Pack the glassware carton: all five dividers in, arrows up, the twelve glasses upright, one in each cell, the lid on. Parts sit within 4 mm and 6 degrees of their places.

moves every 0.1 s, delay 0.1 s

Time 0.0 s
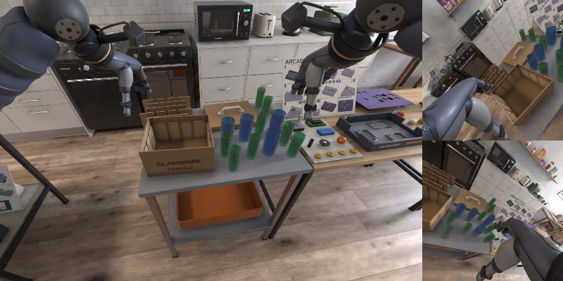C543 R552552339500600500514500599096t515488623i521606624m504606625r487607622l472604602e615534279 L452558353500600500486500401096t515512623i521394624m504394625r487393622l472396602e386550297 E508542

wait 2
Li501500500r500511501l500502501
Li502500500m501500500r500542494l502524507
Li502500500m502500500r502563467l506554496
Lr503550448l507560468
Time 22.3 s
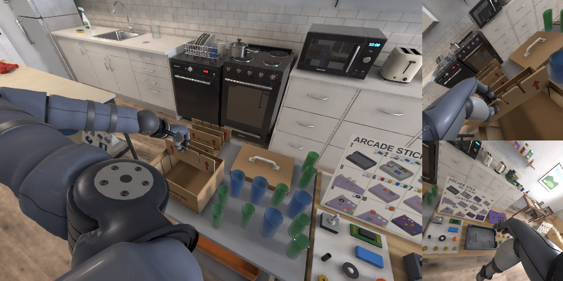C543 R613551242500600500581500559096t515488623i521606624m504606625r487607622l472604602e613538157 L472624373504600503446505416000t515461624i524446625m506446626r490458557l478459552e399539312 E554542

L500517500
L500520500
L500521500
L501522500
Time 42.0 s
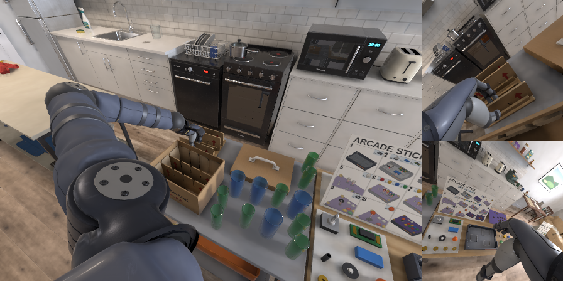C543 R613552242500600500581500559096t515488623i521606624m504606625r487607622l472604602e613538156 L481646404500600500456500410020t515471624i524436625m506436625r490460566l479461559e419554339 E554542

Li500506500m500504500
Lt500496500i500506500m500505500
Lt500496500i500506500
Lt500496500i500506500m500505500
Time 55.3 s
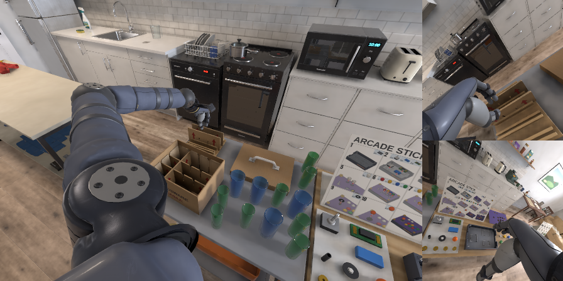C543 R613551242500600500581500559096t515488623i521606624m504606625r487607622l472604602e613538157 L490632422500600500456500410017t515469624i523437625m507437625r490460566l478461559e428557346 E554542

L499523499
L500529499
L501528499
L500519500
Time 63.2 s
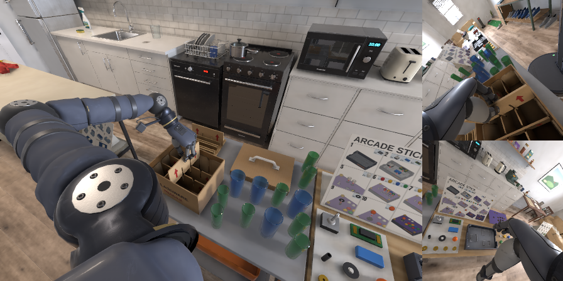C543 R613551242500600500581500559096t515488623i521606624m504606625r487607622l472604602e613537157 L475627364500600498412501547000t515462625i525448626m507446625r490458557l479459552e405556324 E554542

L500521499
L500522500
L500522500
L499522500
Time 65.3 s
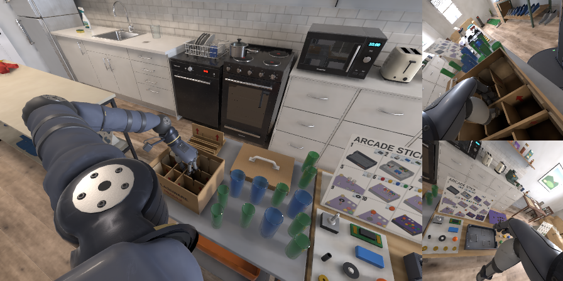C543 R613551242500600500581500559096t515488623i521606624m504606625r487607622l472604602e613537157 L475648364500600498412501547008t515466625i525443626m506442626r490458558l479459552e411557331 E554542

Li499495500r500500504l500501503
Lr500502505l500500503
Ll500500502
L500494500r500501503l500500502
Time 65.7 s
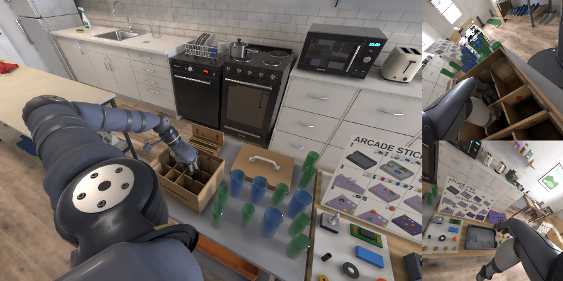C543 R613551242500600500581500559096t515488623i521606624m504606625r487607622l472604602e613537157 L475648364500600498412501547019t515470625i524436626m506436626r490459563l478459556e411557331 E554542

L500482500r500500502
L500469500
L500457499l501501501
L501453504500497500500e489500486
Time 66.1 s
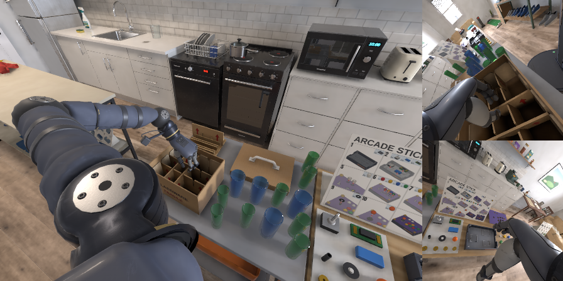C543 R613551242500600500581500559096t515488623i521606624m504606625r487607622l472604602e613537156 L475638364500600499412501547019t515470625i524436626m506436626r490460565l478460558e408557329 E554542

L503457512500492500500e493502491
L506469519500487500500l500501501
L507485524500484500500
L508495526500482500500
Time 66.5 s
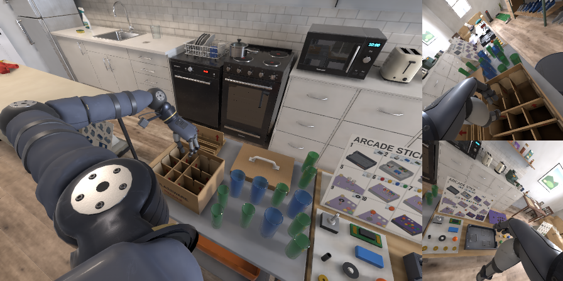C543 R613551242500600500581500559096t515488623i521606624m504606625r487607622l472604602e613537157 L477622370500600499406501534019t515470625i524436626m506436626r490460566l478461559e405557325 E554542

L508499526500482500500
L508499526500482500500
L508499526500482500500
L508500526501482500500
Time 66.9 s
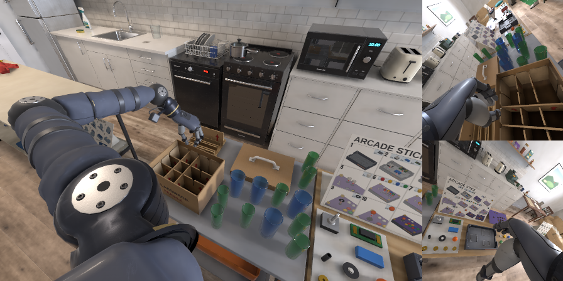C543 R613551242500600500581500559096t515488623i521606624m504606625r487607622l472604602e613537156 L480621381501600498400501508019t515470625i524436626m506436626r490460566l478461560e407556328 E554542

L507500526501482501500
L507500526500482500500
L508500526501482500500
L508500526501482500500
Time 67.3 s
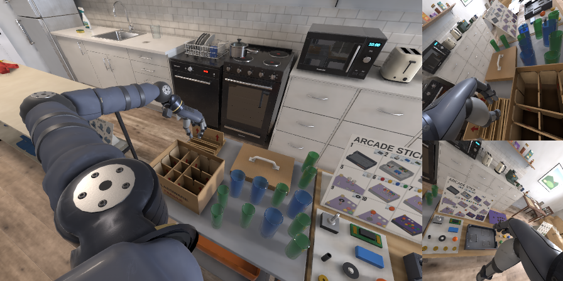C543 R613551242500600500581500559096t515488623i521606624m504606625r487607622l472604602e613537156 L483621393501600499402500480019t515470625i524436626m506436626r490460566l478461560e411555332 E554542

L508500526501482500500
L508500526501482500500
L508500526500482500500
L508500526500482500500
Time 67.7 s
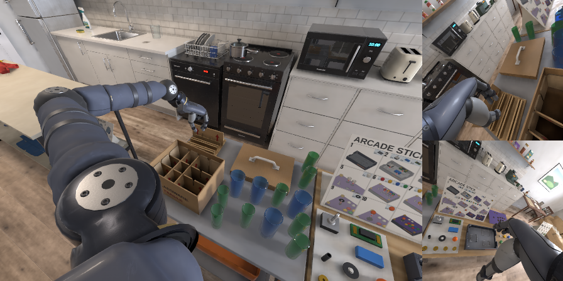C543 R613551242500600500581500559096t515488623i521606624m504606625r487607622l472604602e613537156 L487622404501600499411500455019t515470625i524436626m506436626r490460566l478461560e415555336 E554542

L507500526501482501500
L507499526501481501500
L508499526501481500500
L508500525501482500500
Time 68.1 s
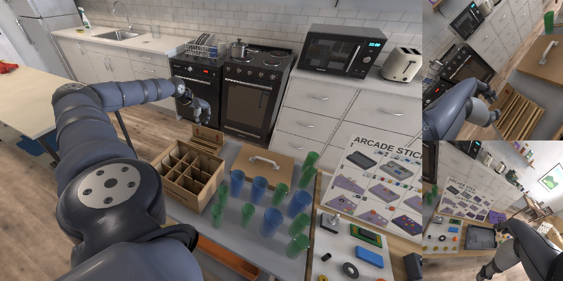C543 R613551242500600500581500559096t515488623i521606624m504606625r487607622l472604602e613537156 L490621416500600499427500432019t515470625i524436626m506436626r490460566l478461560e421555341 E554542

L508501526500482500500
L507505525500482501500
L507512524501483501500
L505519518501487500500
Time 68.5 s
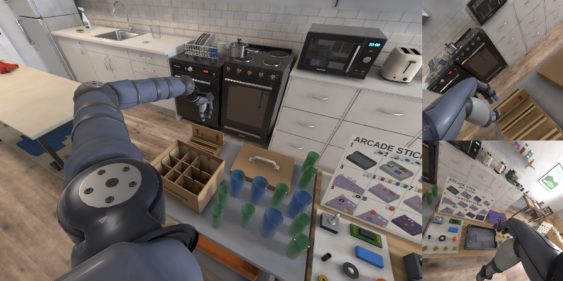C543 R613551242500600500581500559096t515488623i521606624m504606625r487607622l472604602e613537156 L493623427500600500447500415019t515470625i524436626m506436626r490460566l478461560e429556347 E554542

L503523510500493500500
L500519504
L500511500
L500505499
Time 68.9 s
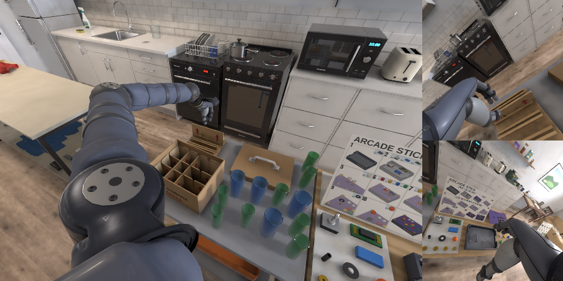C543 R613551242500600500581500559096t515488623i521606624m504606625r487607622l472604602e613537156 L494631431500600499456500410019t515470625i524436626m506436626r490460566l478461560e436558350 E554542

hold
hold
hold
L500511500t500501500
L500523500e509502505
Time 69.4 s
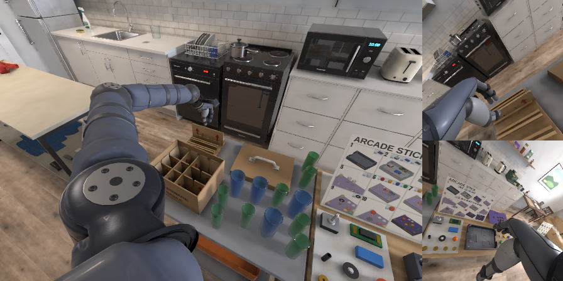C543 R613551242500600500581500559096t515488623i521606624m504606625r487607622l472604602e613537156 L495632431500600500455500411019t515470625i524436626m506436626r490460566l478461560e436559350 E554542

L500530500
L501527501501499500500
L500520500
L500509500
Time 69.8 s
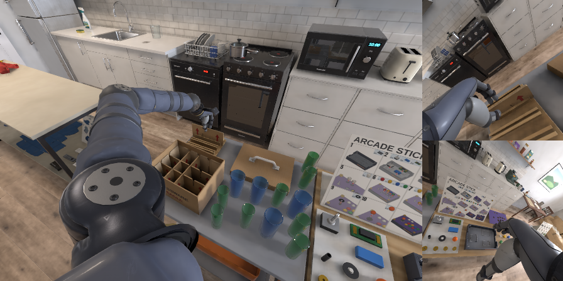C543 R613551242500600500581500559096t515488623i521606624m504606625r487607622l472604602e613538156 L495643431500600500456500410020t515471625i524436626m506436626r490460566l478461560e440561352 E554542

L499503500500500500500
hold
hold
hold
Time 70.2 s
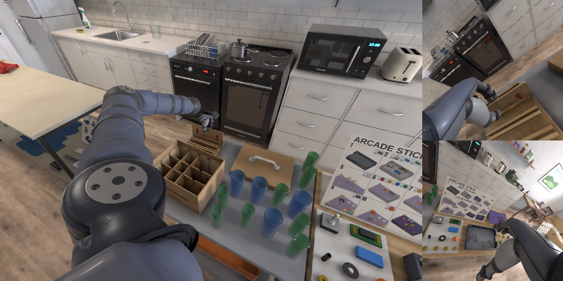C543 R613551242500600500581500559096t515488623i521606624m504606625r487607622l472604602e613538156 L495646431500600500456500410020t515471625i524436626m506436626r490460566l478461560e442562352 E554542

Lt500494500i500507500m500506500
hold
Lt500494499i500508499m500506499
Lt500494499i500508499m500506499
Lt500495500m500506500
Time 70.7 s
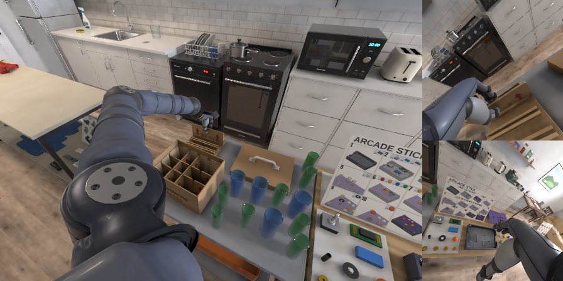C543 R613551242500600500581500559096t515488623i521606624m504606625r487607622l472604602e613538156 L495646431500600500456500410006t515465624i524444626m506443625r490460566l478461560e442562352 E554542

Lm500505500
Lt500499499i499502499m500500499
Lt501494497i498504498m500501498r500500498l501499498
L500494499t501493497m500502498r500500497
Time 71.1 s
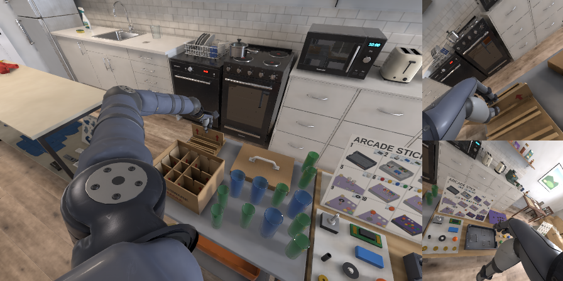C543 R613551242500600500581500559096t515488623i521606624m504606625r487607622l472604602e613538156 L495646431500600500456500410001t515463624i524447626m506446625r490460565l478461559e441562352 E554542

L500481499i499505499l501499497
L500466500r500500497
L500454499r500500497l500500498
L500447499l500500498
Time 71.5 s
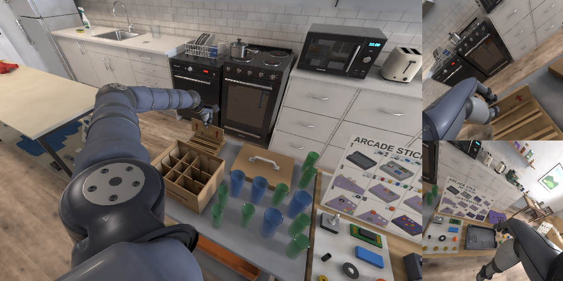C543 R613551242500600500581500559096t515488623i521606624m504606625r487607622l472604602e613538156 L495636431500600500456500410000t515463624i524448626m506446625r490460562l479460556e438559351 E554542

L500445499r500500497l500499498
L499449493500504500500
L498457482499510500500r500499498l500499498
L497470473499515500500
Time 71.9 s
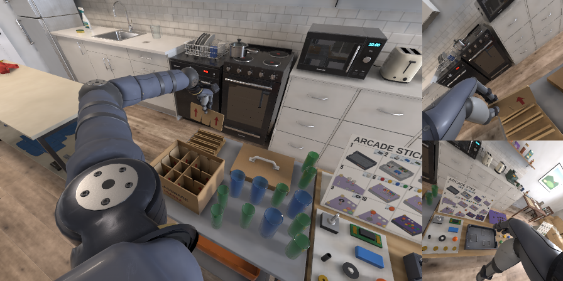C543 R613551242500600500581500559096t515488623i521606624m504606625r487607622l472604602e613538156 L494613429500600501452501412000t515463624i524448626m507446625r490460559l478459554e431556348 E554542

L496484468500518500500
L496495467500519500500r500499499
L496499467499519500500
L496501466499519500500
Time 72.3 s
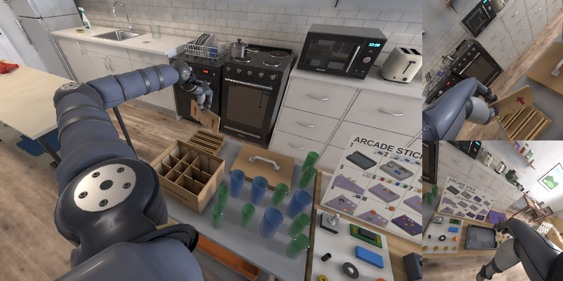C543 R613551242500600500581500559096t515488623i521606624m504606625r487607622l472604602e613538157 L493607415500600501431500428000t515463624i524448626m507446625r490458558l478459553e422555342 E554542

Re500500500 L496501466499519500500e483504485
L496501466499519500500
L496500466499520499500
L496501466499519499500
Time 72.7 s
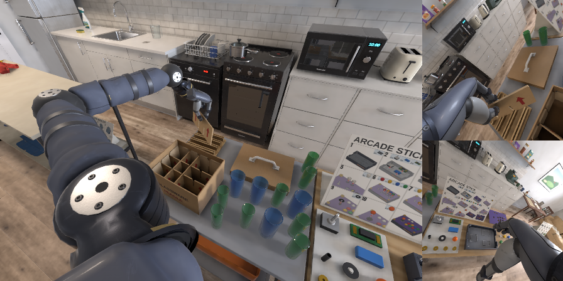C543 R613551242500600500581500559096t515488623i521606624m504606625r487607622l472604602e613538157 L491607401499600501413500450000t515463624i524448626m507446625r490458558l478459552e414556335 E554542

L496501466499519500500
L496501466499519500500
L496500466500519500500
L496500466500519500500
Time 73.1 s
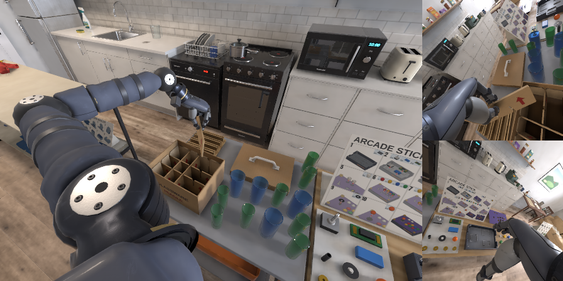C543 R613551242500600500581500559096t515488623i521606624m504606625r487607622l472604602e613538156 L489607386500600500403500477000t515463624i524448626m507446625r490458558l478459552e409556329 E554542

L496500466499519500500
L496500467499519500500
L496500467499519500500e494507491
L496501467499518500500e494507491
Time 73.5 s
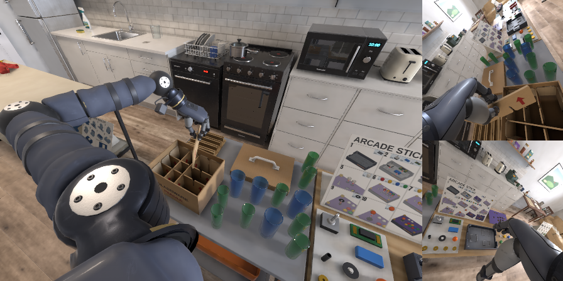C543 R613551242500600500581500559096t515488623i521606624m504606625r487607622l472604602e613538156 L487607371500600501400500505000t515463624i524448626m507446625r490458558l478459552e405557324 E554542

L496501469499517500500
L497505474499514500500
L498512483500510500500
L499514491
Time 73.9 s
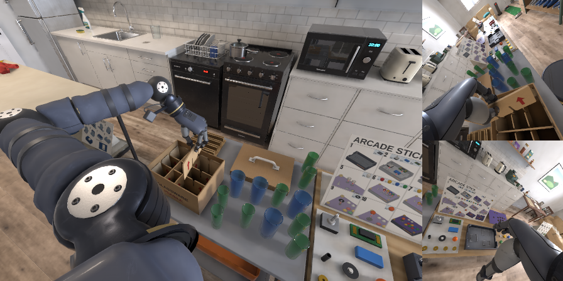C543 R613551242500600500581500559096t515488623i521606624m504606625r487607622l472604602e613538157 L486609359500600501404500528000t515463624i524448626m507446625r490458558l478459552e402559321 E554542

L499510497499502500500
L500504500
hold
L500500500
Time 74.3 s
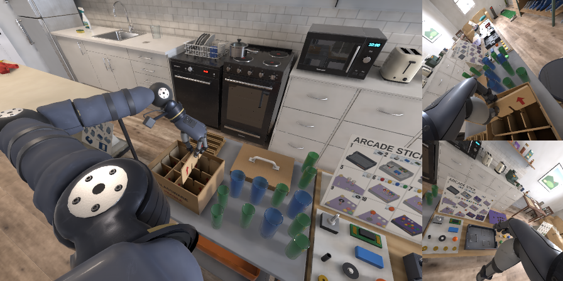C543 R613551242500600500581500559096t515488623i521606624m504606625r487607622l472604602e613538156 L486612357500600500405500531000t515463624i524448626m507446625r490458558l478459552e402559320 E554542

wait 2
L500501500498498499500
L500501501497496497500
L500501501496495495500
L500501500495495495500
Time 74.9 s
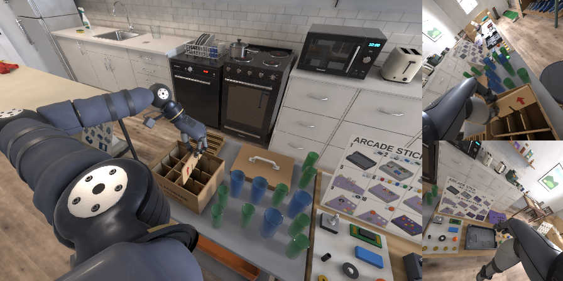C543 R613551242500600500581500559096t515488623i521606624m504606625r487607622l472604602e613538156 L486613358502600497404503528000t515463624i524448626m507446625r490458558l478459552e402559320 E554542

L500501500496496496500
hold
L500502500
L500506500
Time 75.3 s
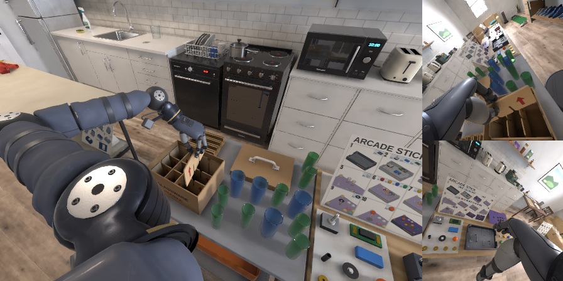C543 R613551242500600500581500559096t515488623i521606624m504606625r487607622l472604602e613538156 L486613358508599492403510523000t515463624i524448626m507446625r490458558l478459552e401560319 E554542

L500509500500501500500
L500510500500503500500
L500510500500506500500
L500510500500510500500
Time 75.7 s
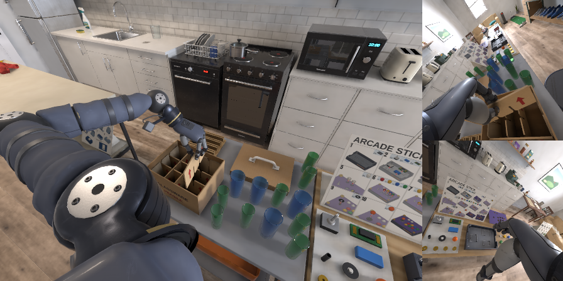C543 R613551242500600500581500559096t515488623i521606624m504606625r487607622l472604602e613538156 L486617358508599492404510525000t515463624i524448626m507446625r490458558l478459552e402560319 E554542

L501508500500512500500
L501507500500511500500
L500505500500508500500
L500503499500505500500
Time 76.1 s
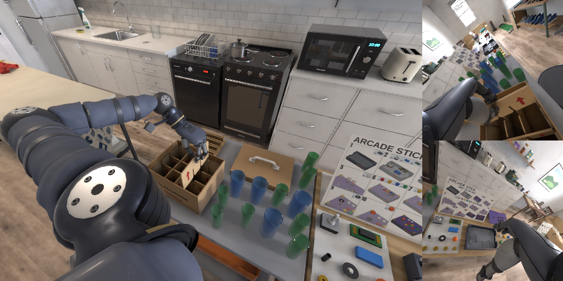C543 R613551242500600500581500559096t515488623i521606624m504606625r487607622l472604602e613538156 L486620358507599491409510539000t515463624i524448626m507446625r490458558l478459552e405560324 E554542

L500502499
hold
hold
hold
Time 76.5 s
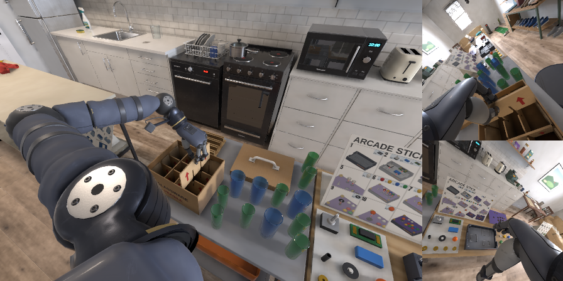C543 R613551242500600500581500559096t515488623i521606624m504606625r487607622l472604602e613538156 L486622357506599491410510543000t515463624i524448626m507446625r490458558l478459552e406560325 E554542

L500501500
L499503500499501500500
L499505500
L500505500
L500503500
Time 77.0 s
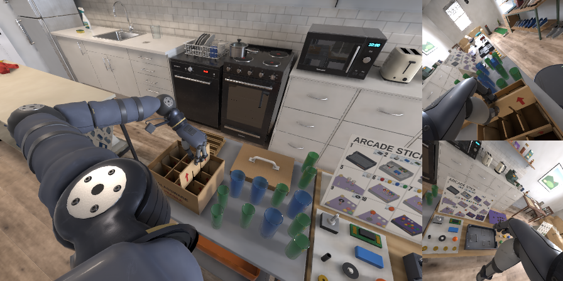C543 R613551242500600500581500559096t515488623i521606624m504606625r487607622l472604602e613538156 L486623357506599490411510544000t515463624i524448626m507446625r490458558l478459552e406560326 E554542

L500501500
hold
hold
L500504500501499500500
L501508500
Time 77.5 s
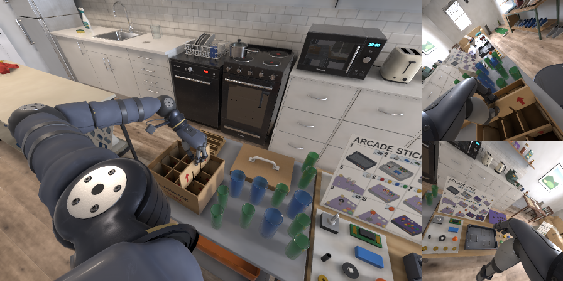C543 R613551242500600500581500559096t515488623i521606624m504606625r487607622l472604602e613538156 L486624358506599490411510544000t515463624i524448626m507446625r490458558l478459552e406560326 E554542

L500513500
L500517500e502504502
L500520500
L500520501
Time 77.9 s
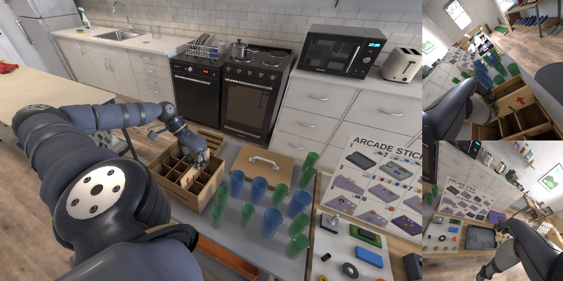C543 R613552242500600500581500559096t515488623i521606624m504606625r487607622l472604602e613538156 L486630357506599491410510543000t515463624i524448626m507446625r490458558l478459552e407560327 E554542

L499522500
L500522499
L500522500
L500521500
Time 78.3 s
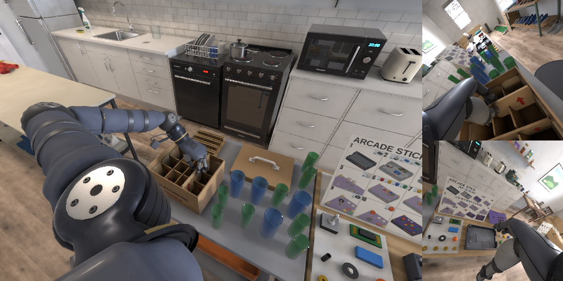C543 R613552242500600500581500559096t515488623i521606624m504606625r487607622l472604602e613538156 L486640358506599491410510543000t515463624i524448626m507446625r490458558l478459552e409561330 E554542

L500518500
L500514500
L500510500
L500507500e503496504
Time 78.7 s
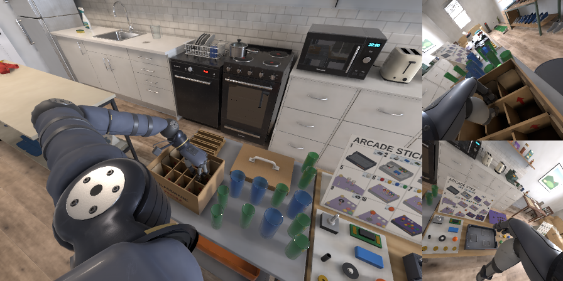C543 R613552242500600500581500559096t515488623i521606624m504606625r487607622l472604602e613538156 L486647358506599491410510543000t515463624i524448626m507446625r490458558l478459552e412560333 E554542

Le502495503
hold
hold
hold
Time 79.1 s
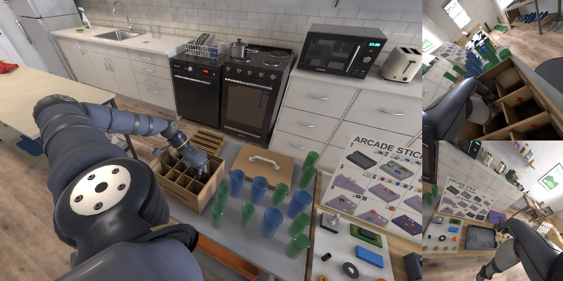C543 R613551242500600500581500559096t515488623i521606624m504606625r487607622l472604602e613537157 L486648358506599491410510543000t515462624i524448626m507446625r490458558l478459552e413559334 E554542

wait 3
L500501500
hold
hold
Lt501496499i499503499m500501500
Lt500499500i500501500
Lt500501500i500499500m500499500
Lt500502500i500498500m500498500
Lt500503500i500496500m500496500
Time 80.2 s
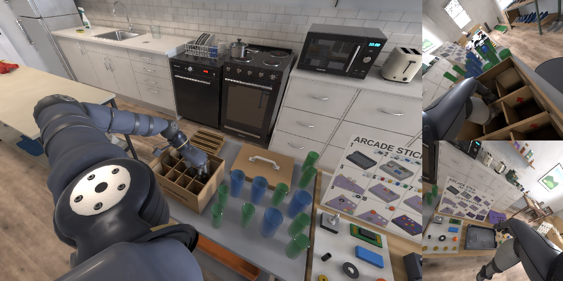C543 R613551242500600500581500559096t515488623i521606624m504606625r487607622l472604602e613537157 L486648358506599491410510543002t515464624i524447626m507445625r490458558l478459552e413559334 E554542

Lt500504500i500495500m500495500
Lt500505500i500489500m500493500r500500502l501502502
Lt500503500i500492499l500501504
Lr500501506
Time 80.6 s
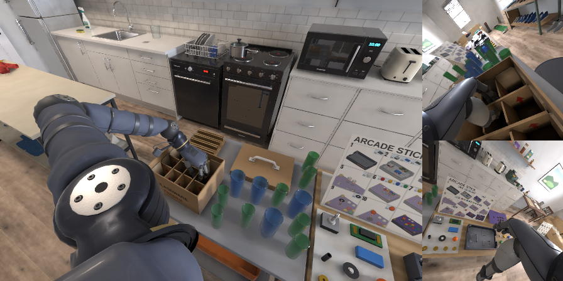C543 R613551242500600500581500559096t515488623i521606624m504606625r487607622l472604602e613537157 L486648358506599491410510543015t515468624i524439626m507439625r490458559l479460554e414559334 E554542

Ll500500503
L501498500r500501504
L501487500r500500502l500500502
L500475500r500500502
